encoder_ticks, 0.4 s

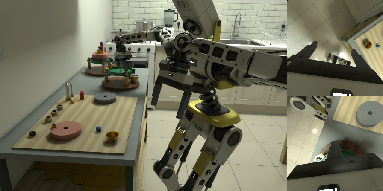R joints 61 112 -77 78 -48 99 -126, 195 -560 143, -1 57 -82, 100 3 0, 0. L joints 129 67 -107 123 97 -92 -114, 396 280 254, 30 6 -95, 21 -98 0, 110. Torso joints 387. Base. Camera 776 880 575, -41 -83 -37, -90 44 2
2738,3318,1173,2938,1497,3171,614,0,3520,2813,835,3447,3149,1006,749,110,387,0,0,2048

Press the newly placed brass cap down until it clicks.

2737,3316,1166,2937,1498,3164,610,0,3520,2813,835,3447,3149,1006,749,110,387,0,0,2048
